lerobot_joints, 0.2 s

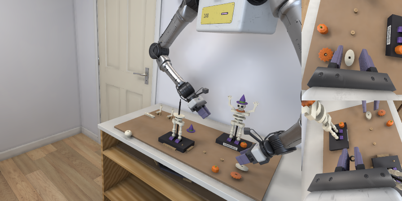R joints 23 41 -117 106 52 -13 126, -1 -88 967, -39 68 -62, 87 50 0, 16. L joints 2 41 -116 83 -85 -45 -68, -28 179 870, 35 -61 -71, -87 -50 0, 46. Torso joints 765. Base. Camera 623 754 1366, -32 -89 -32, -94 32 5
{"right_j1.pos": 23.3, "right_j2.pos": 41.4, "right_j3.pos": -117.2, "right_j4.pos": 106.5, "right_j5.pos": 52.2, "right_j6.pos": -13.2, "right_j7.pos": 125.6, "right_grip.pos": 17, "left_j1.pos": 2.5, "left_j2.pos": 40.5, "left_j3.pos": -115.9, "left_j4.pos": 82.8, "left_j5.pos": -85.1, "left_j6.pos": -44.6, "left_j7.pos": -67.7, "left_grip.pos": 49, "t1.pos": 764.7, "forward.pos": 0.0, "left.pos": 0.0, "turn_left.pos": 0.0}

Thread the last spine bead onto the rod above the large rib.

{"right_j1.pos": 29.2, "right_j2.pos": 44.9, "right_j3.pos": -117.3, "right_j4.pos": 114.5, "right_j5.pos": 53.8, "right_j6.pos": -17.1, "right_j7.pos": 127.7, "right_grip.pos": 0, "left_j1.pos": 2.5, "left_j2.pos": 40.5, "left_j3.pos": -115.9, "left_j4.pos": 82.7, "left_j5.pos": -85.0, "left_j6.pos": -44.5, "left_j7.pos": -67.7, "left_grip.pos": 49, "t1.pos": 765.0, "forward.pos": 0.1, "left.pos": -0.1, "turn_left.pos": 0.0}
